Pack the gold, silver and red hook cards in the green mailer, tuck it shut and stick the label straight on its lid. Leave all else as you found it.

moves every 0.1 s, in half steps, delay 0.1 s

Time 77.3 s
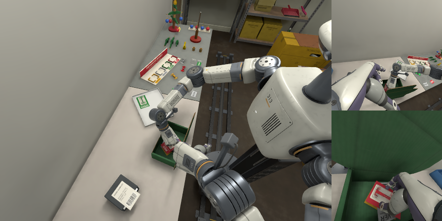C554 R515719347511599508556500417025t514519624i515574625m507544563r490543556l478542551e547654419 L523623303529569566594490468072t515512623i515394624m506457574r490460566l478461560e574623201

Ri500505500m500500506r500498505l501498505
Rt501497500m500499507r500499504l500499503
Rm500500506r500497504l501498503
R500488500m500500505r500498504l501498503
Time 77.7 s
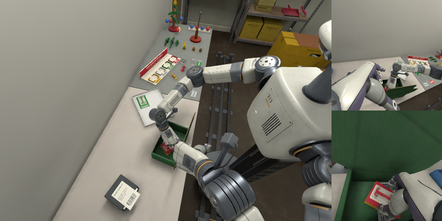C554 R515718347511599508556500417032t515514624i515579625m507543570r490541561l478540555e547654419 L523623303529569566594490468072t515512623i515394624m506457574r490460566l478461560e574623201

R500468500
R500444500m500500502r500500502
R500426500r500500502l500500501
R500422500l500500501
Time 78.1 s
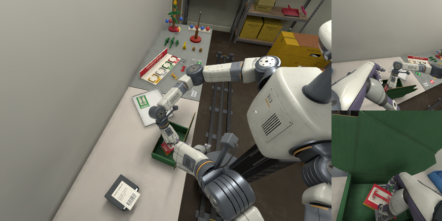C554 R515709347511599508556500417032t515514624i515579625m507544574r490540564l479538558e546651421 L523623303529569566594490468072t515512623i515394624m506457574r490460566l478461560e574623201

R500436500
R500458500r500501501l500501501
hold
hold
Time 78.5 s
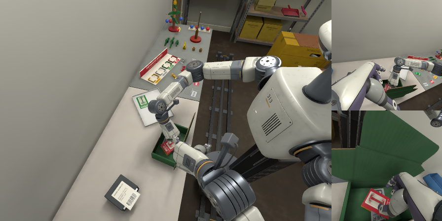C554 R515700347511599508556500417032t515514624i515579625m507543574r490540566l478539559e545648422 L523623303529569566594490468072t515512623i515394624m506457574r490460566l478461560e574623201

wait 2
R500500500
R500492508
R499480522
R498464542e508478534
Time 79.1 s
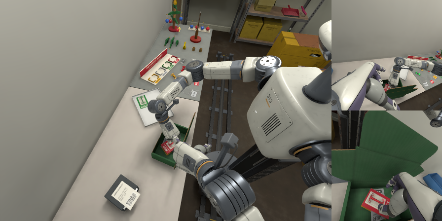C554 R515699348511599508556500417032t515514624i515579625m507543574r490541566l478539559e545647424 L523623303529569566594490468072t515512623i515394624m506457574r490460566l478461560e574623201

R499450558e511466545
R500442566
R500440568
R499448560
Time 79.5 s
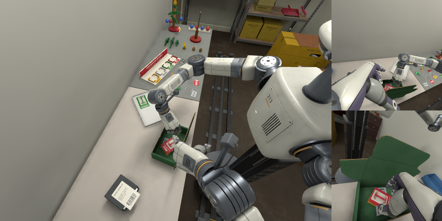C554 R515690359511599508556500417032t515514624i515579625m507543574r490541566l478539559e548641433 L523623304529569566594490468072t515512623i515394624m506457574r490460566l478461560e574623201

R498460544
R500478528
R499490512
hold
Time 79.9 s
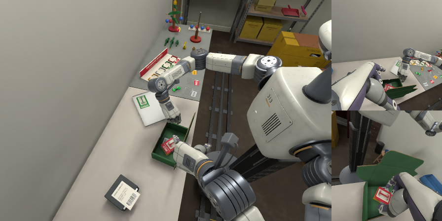C554 R515683367511599508556500417032t515514624i515579625m507543574r490541566l478539559e550638437 L523623304529569566594490468072t515512623i515394624m506457574r490460566l478461560e574623201

hold
hold
B500501496
B500503485
